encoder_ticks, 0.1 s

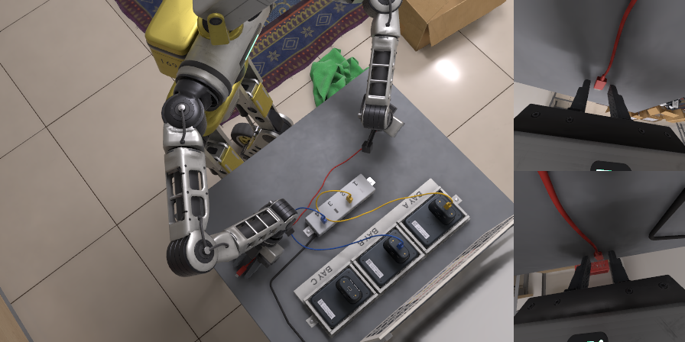R joints 86 64 -131 118 -120 98 -4, 256 -428 16, -25 -66 -71, 93 -36 0, 33. L joints 82 13 -111 85 -111 92 -30, 459 118 20, 14 46 -88, -96 29 0, 33. Torso joints 432. Base. Camera 448 -601 1446, -18 29 -94, 91 40 -5
3028,2778,560,3391,678,3163,1998,33,2980,2195,789,3010,783,3094,1710,33,432,0,0,2048

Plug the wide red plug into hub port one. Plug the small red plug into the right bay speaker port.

3027,2777,560,3390,678,3162,1999,0,2980,2195,789,3010,783,3094,1709,0,432,0,0,2048
